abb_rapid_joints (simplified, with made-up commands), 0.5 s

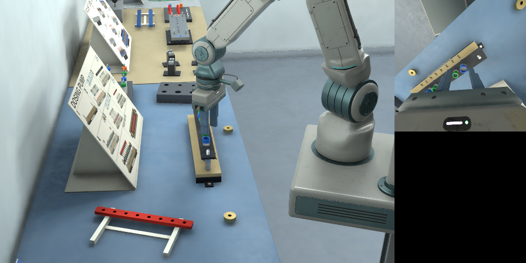R joints -53 19 -52 130 23 40 -4, 420 45 135, 0 0 -100, 20 98 0, 42. Torso joints 501. Base. Camera 64 1327 844, 26 -84 -48, -96 -29 -1
MoveAbsJ [-52.6,19.3,-51.6,129.8,23.2,40.4,-3.8], v10, fine, tool0;
g_MoveTo 41.9;
Set_torso [501.2];
Set_base [0.0,0.0,0.0];

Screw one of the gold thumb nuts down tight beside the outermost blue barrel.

MoveAbsJ [-56.8,16.8,-33.7,134.8,16.4,32.4,-31.2], v300, fine, tool0;
